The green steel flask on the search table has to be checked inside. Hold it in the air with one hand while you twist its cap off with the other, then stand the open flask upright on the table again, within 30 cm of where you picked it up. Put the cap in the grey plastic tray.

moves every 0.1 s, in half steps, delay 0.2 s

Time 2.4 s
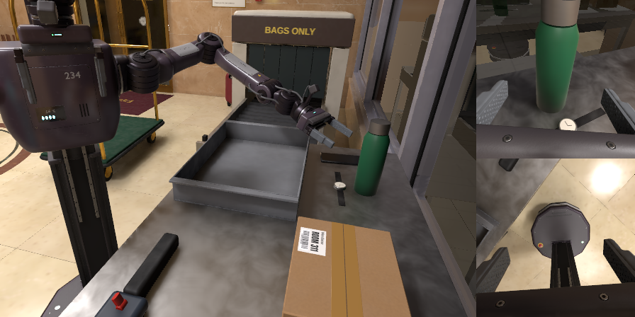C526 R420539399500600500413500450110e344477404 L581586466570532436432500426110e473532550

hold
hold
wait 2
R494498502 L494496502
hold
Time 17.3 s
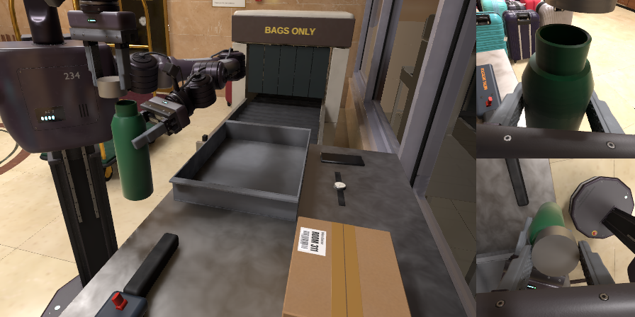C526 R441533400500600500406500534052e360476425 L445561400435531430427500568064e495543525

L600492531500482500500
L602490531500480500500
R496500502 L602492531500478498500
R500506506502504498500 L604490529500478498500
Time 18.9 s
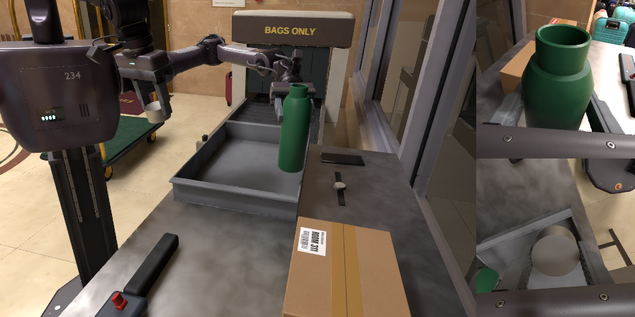C526 R458552419517597515419505558052e366486403 L540557428502531405400500498064e477534547

R534540542512516490500 L604510535500462500500
R534540542512516488500 L600514535500462498500
R532540542512516488500 L596518533498462498500
R532538542512516490500 L592524534498462500500
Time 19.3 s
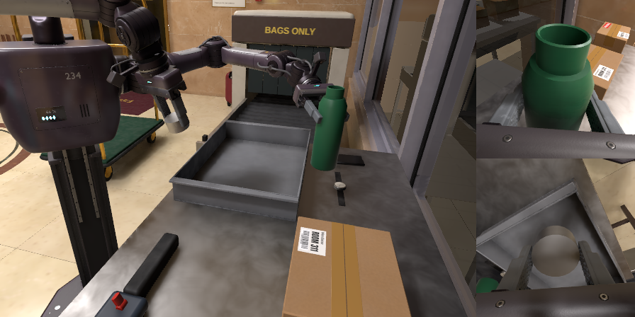C526 R468563430528593522428505569052e372496395 L567561436531531410405500467064e480535544

R534538542512516490500 L588530534500462500500
R534538542512516490500 L586538534500462500500
R534538542512516488500 L578546530500462500500
R532538540510516488500 L568560526500464500500
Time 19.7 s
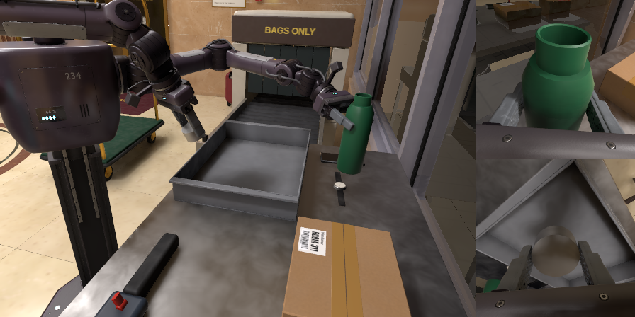C526 R475570438537589526436504577052e376502393 L585567443552531421417500445064e483537542

R528534536510516490500 L554566522500470500500
R524528532510512492500 L530558514500484500500
R518522524508510494500 L512544508
R512514518504508496500 L500528502
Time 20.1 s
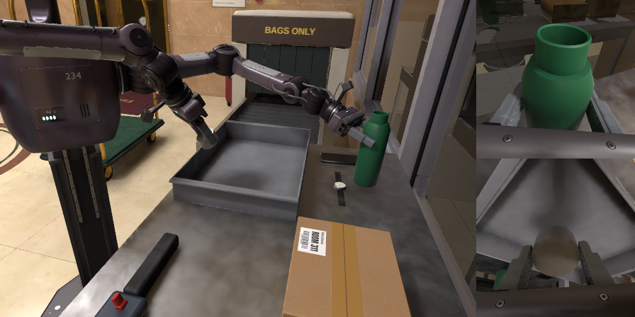C526 R483579446546584528446501584052e382510392 L600580448570531435432500427064e488540536

R506508512502504496500 L496516502500500498500
L494506500
R496500502
hold
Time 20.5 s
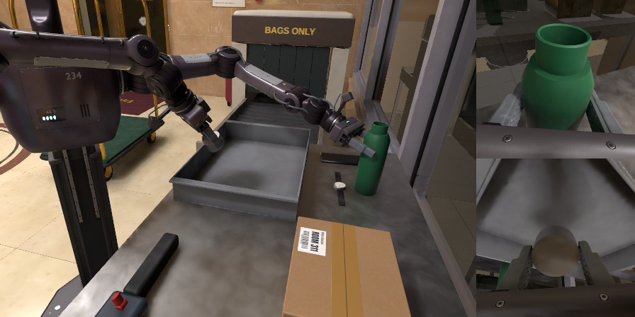C526 R486582449550582528450500587052e385514393 L601587449570531436432500426064e490541533

hold
R498504500 L496500500500500500540
R498512500 L496500500500500500540
R498520502 L496500500500500500540
R500528502 L496500500500500500540
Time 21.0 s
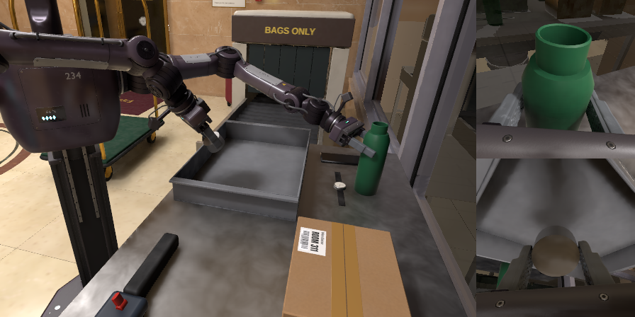C526 R486582449550582529450500587052e385515393 L601587449570531436433500426064e490541533

R502536502 L496500500500500500540
R502544502 L498498500500500500537
R500548504
R498552502 L494494502
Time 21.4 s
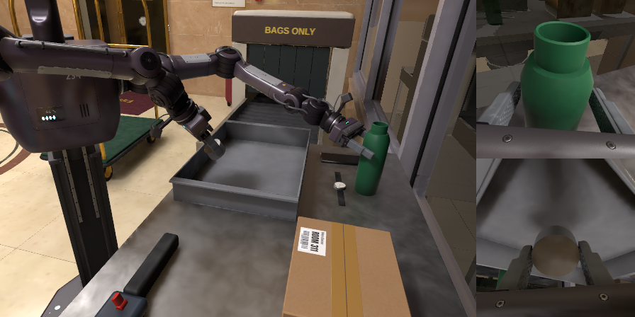C526 R487589449550582529450500587052e387518393 L601587449570531436433500426087e490541533

R498550502 L486486510
R500548502e514542500 L478478518
R498542502e512546498 L462468532
R496536502e510538500 L448460544
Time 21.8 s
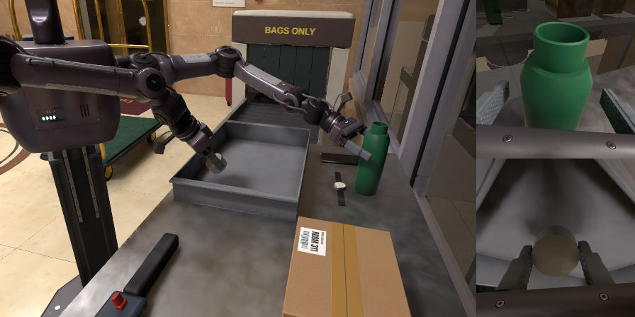C526 R488600450550582529450500587052e389524393 L600586449570531436433500426110e490541534

R496526500 L438456554e446474554
R496518500 L436454556e442478552
R496514500 L442452552
R498510500e506516504 L450452542
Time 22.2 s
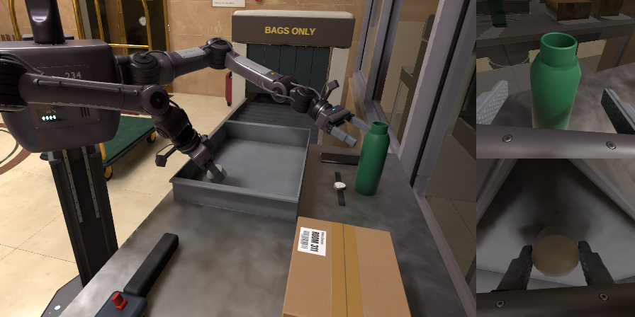C526 R488609450550582529450500587052e391532392 L590579458570531436433500426110e480535544

R498508500e504522500 L464462530
R498508498500500500516e504524500 L476474520
L488486508
hold
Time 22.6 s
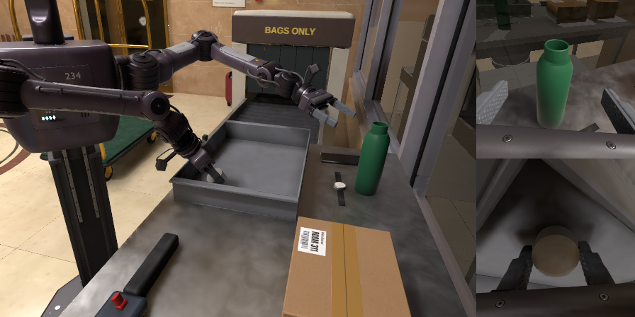C526 R488611450550582529450500587052e391535392 L580570468570531436433500426110e468530553

hold
L496498502
R496498502
R496496502
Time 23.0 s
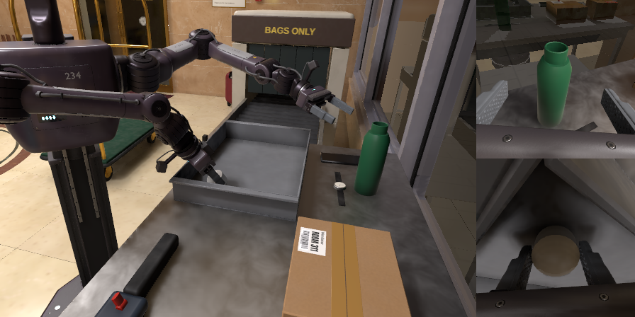C526 R488612450550582529450500587061e391536391 L579568469570531436433500426110e467529554

R496480500
R498460500
R496434500
R494412500
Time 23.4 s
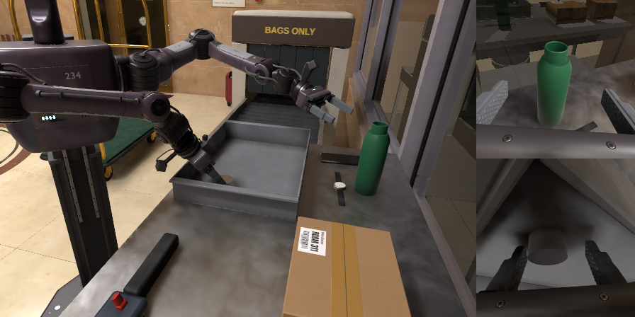C526 R488611450550582529450500587068e391536391 L579568469570531436433500426110e466529554

R486402492
R474400484
R462410476
R456424472
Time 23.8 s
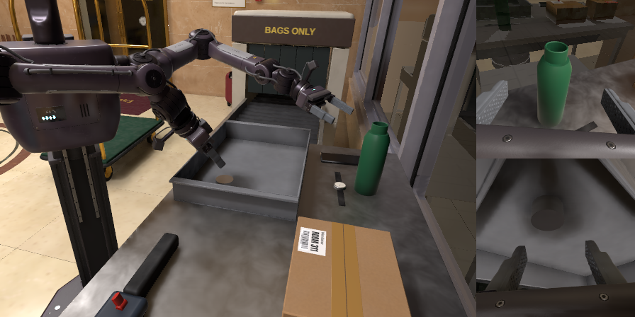C526 R487594449550582528450500587068e388527390 L579568469570531436432500426110e467529554

R462444476
R474464484
R486482494
hold
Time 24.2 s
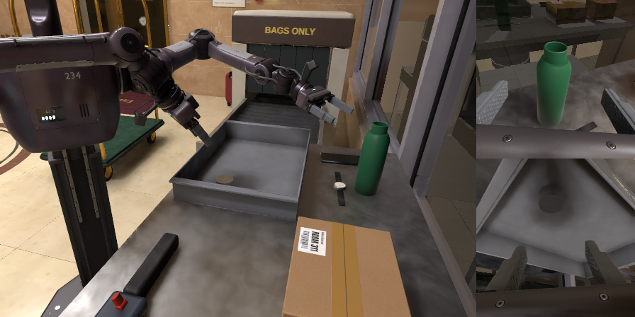C526 R479577443550582528450500587068e380519385 L578568469570531436432500426110e467529554

hold
hold
hold
hold
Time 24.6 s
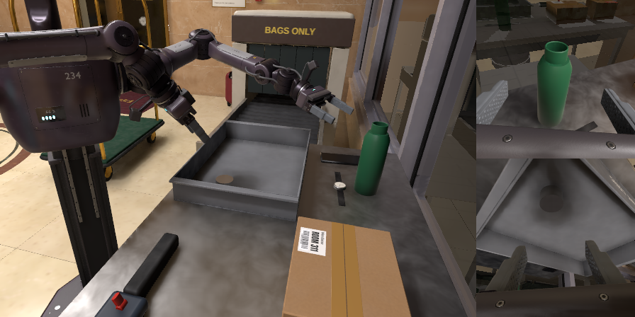C526 R477575443550582529450500587068e378518384 L579568469570531436433500426110e467529554

L496496502
hold
hold
L496496500
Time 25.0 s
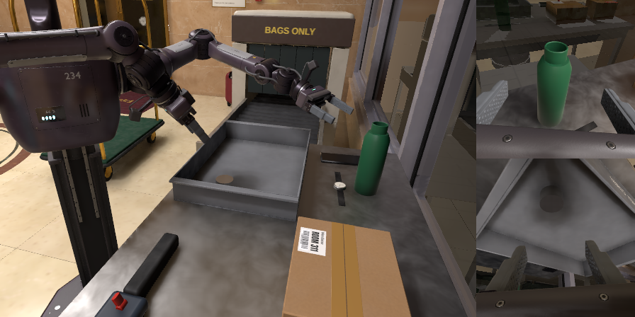C526 R477575443550582529450500587068e378518384 L579568469570531436433500426110e467529554

hold
hold
hold
hold
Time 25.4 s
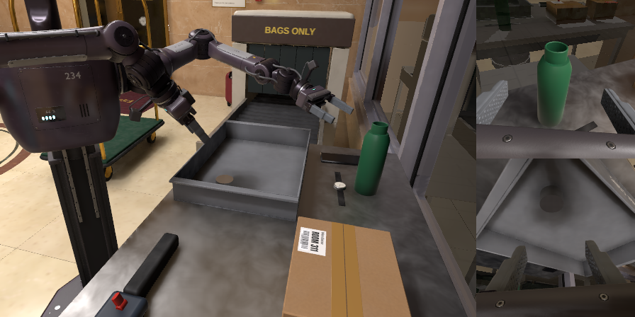C526 R477575443550582529450500587068e378518384 L579568469570531436433500426110e466529554

done
